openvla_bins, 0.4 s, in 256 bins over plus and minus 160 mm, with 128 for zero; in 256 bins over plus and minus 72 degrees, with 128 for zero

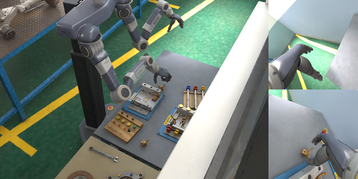R 183 -59 1845, 1 70 71, 97 -18 16, 64, tips 15 7 124, 24 86 125, 7 86 125, -10 40 66, -21 39 60. L 306 -455 2043, 1 70 71, -90 32 -30, 96, tips 15 12 123, 21 -106 124, 4 -106 125, -13 -107 122, -28 -104 102. Base. Camera 1358, -2 -70 -71

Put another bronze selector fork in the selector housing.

129 129 130 128 128 127 170 128 128 128 128 128 128 128 128 128 128 128 128 128 128 128 128 128 128 128 128 128 255 128 128 128 128 128 128 128 128 128 128 128 128 128 128 128 128 128 128
